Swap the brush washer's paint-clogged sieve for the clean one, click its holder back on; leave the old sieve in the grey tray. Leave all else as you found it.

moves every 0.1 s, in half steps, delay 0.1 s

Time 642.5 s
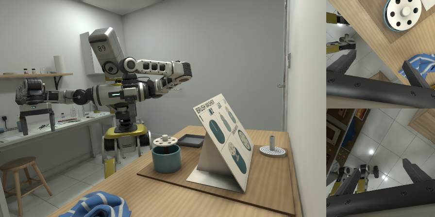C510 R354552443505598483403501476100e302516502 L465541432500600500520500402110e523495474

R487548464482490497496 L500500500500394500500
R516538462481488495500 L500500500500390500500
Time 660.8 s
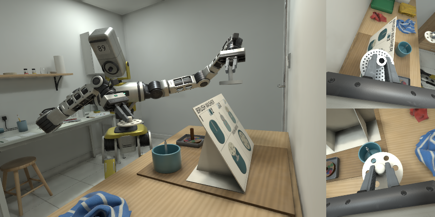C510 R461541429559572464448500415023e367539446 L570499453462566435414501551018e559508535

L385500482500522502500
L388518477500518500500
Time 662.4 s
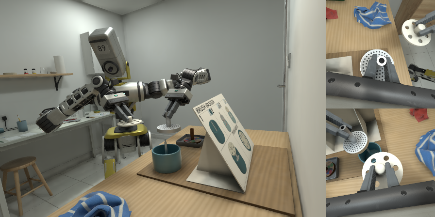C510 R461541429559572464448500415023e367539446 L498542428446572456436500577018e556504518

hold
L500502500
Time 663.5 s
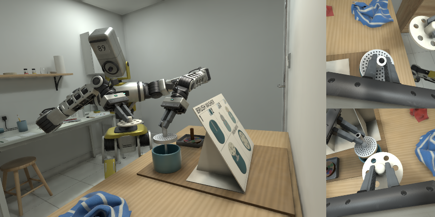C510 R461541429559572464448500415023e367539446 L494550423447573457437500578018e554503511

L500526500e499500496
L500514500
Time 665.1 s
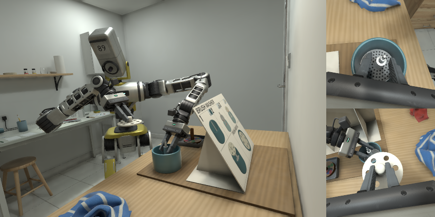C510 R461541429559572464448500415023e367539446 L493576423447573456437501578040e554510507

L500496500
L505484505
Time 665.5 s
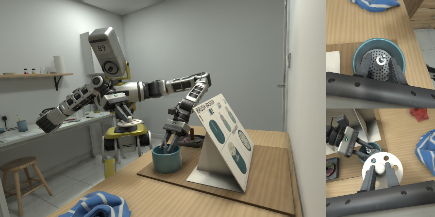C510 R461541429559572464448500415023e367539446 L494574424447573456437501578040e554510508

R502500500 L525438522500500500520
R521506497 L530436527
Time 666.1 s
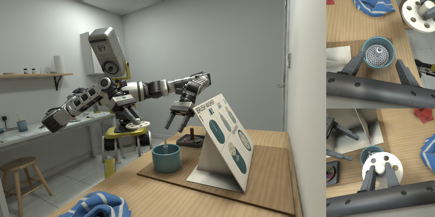C510 R472544427559572464448500415023e374538446 L505554434448573457437501578088e558509523

R591536488 L549436550500500500512
R583538489 L544444543
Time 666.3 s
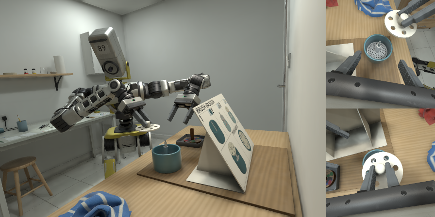C510 R482548426558573464448500415023e383539446 L510547439447573457437501578100e559512530

R572540491 L537452536500500500510
R551536496 L524466526
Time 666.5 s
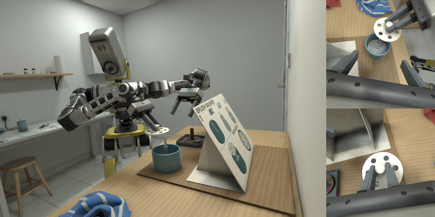C510 R491552424558573464448500415023e390539447 L515541444448573456437501578110e559514536

R529530498 L514482514
R510518500 L505492505
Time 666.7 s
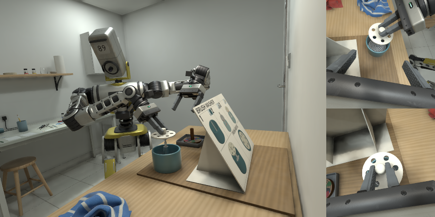C510 R495556424558573464448499415023e395539449 L517538446447573456437501578110e559516539

R504506499e503510505
hold
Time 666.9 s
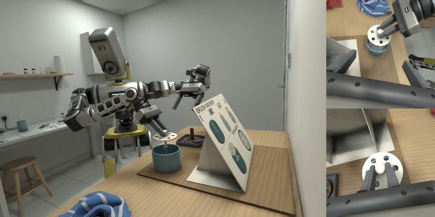C510 R496557424559572464448500415023e396540449 L517538447447573456437501578110e559516539

hold
R498504500
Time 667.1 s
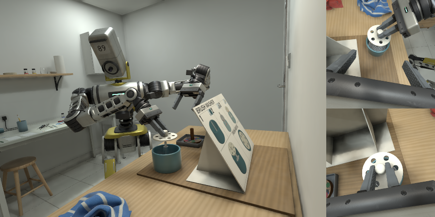C510 R496557424559572464448500415023e396541450 L517538447447573456437501578110e559516539

R498510500
R500514500
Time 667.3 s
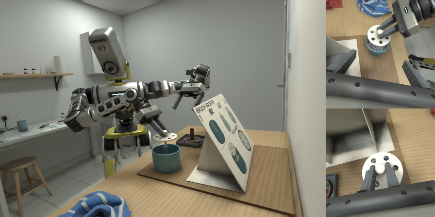C510 R496558424559572464448500415023e396541449 L517538446447573456437501578110e559516539

R500518500
R498522500
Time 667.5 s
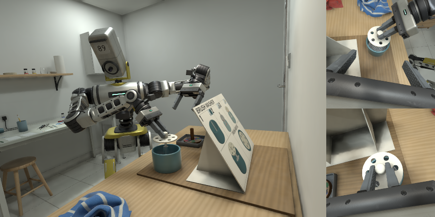C510 R496559424559572464448500415023e396542450 L517538446447573456437501578110e559516539

R500526500
R500534500
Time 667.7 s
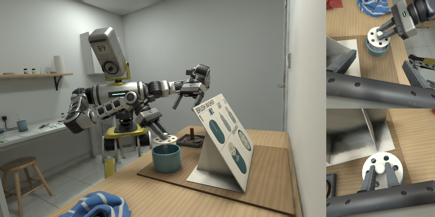C510 R496560424560571463448500415023e395543450 L517538447447573456437501578110e559516539

R500538500
R500540500
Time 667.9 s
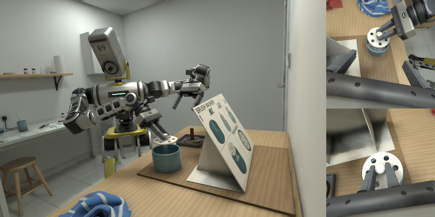C510 R496561424560570462448499415023e395543450 L517537447447573456437501578110e559516539

hold
hold
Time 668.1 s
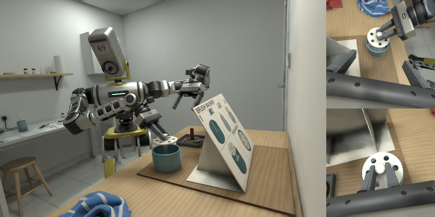C510 R496561424561570462448499415023e394544450 L517537447448573456437501578110e559516539

R500546500
R500548500
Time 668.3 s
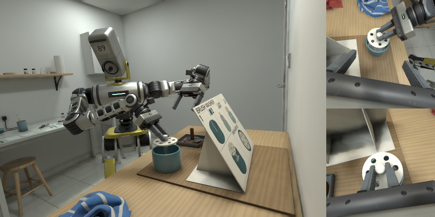C510 R496562424561570462448499415023e394544450 L517538447447573456437501578110e559516539

R500556500
R500562500
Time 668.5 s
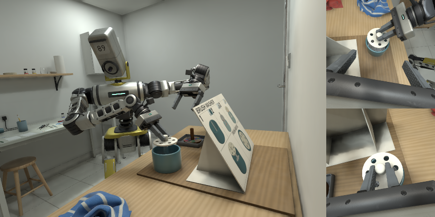C510 R496562424562569462448499415023e394545450 L517537447448573456437501578110e559516539

R500564500
hold
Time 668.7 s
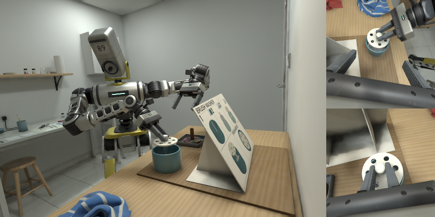C510 R496562424562568461448499415023e393545450 L517537447448573456437501578110e559516539

hold
R498536502
R496512501
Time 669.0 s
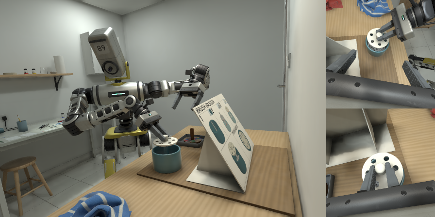C510 R496562424563567461448499415023e393545450 L517537447448573456437501578110e559516539

R498502502
R498494502
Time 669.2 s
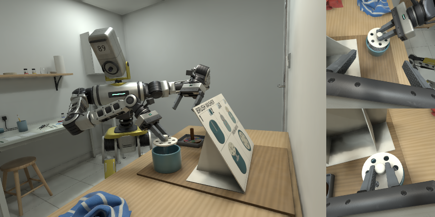C510 R496562424561570462448499415023e394544450 L517538447447573456437501578110e559516539

hold
hold
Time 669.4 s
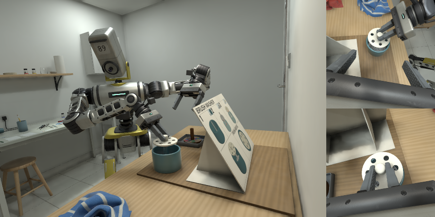C510 R496562424559572464448500415023e395543450 L517538446447573456437501578110e559516539

hold
R500500500
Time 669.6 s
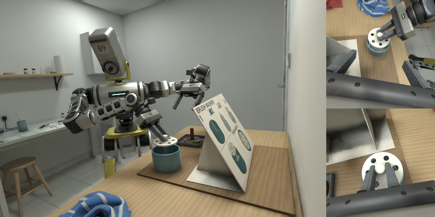C510 R496562424559572464448500415023e395543450 L517538446447573456437501578110e559516539

hold
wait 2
R498496502500500500525
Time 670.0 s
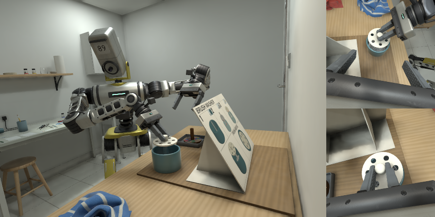C510 R496562424559572464448500415023e395543450 L517538446447573456437501578110e559516539

R496492501502500500532
R491480505
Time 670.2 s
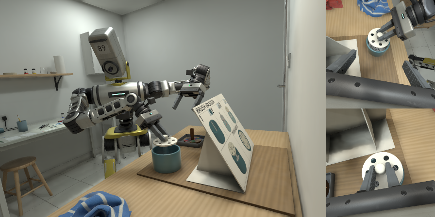C510 R496562424559572464448500415038e395542450 L517538446447573456437501578110e559516539

R487466508500500498519
R480442513
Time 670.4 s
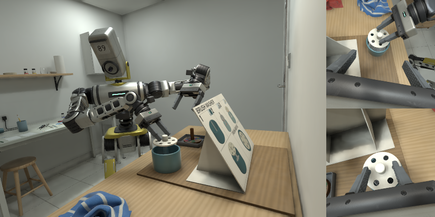C510 R495560424559573464448500415055e394542449 L517538446447573456437501578110e559516539

R476422512500500500518
R485412508e505460491
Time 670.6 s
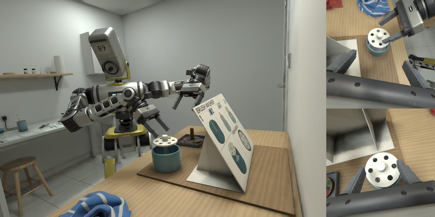C510 R493554426559572464448501415074e393539448 L517538446447573456437501578110e559516539

R495416503500500500518
R502434500
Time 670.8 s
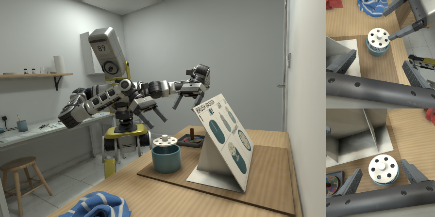C510 R491545427559572464448501415092e393535447 L517538446447573456437501578110e559516539

R505456497
R503480496
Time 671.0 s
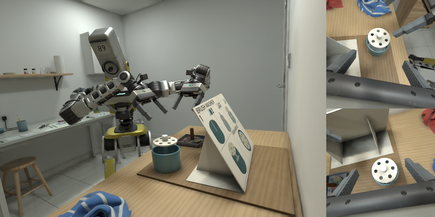C510 R491537427559572464448501415110e394530446 L517538446447573456437501578110e559516539

R502494500
hold
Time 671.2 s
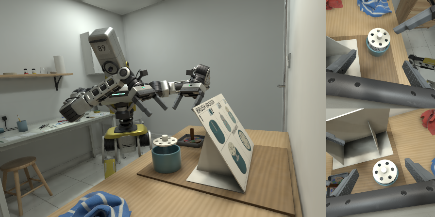C510 R491534426559572464448501415110e395528446 L517538446447573456437501578110e559516539

R500500500
hold
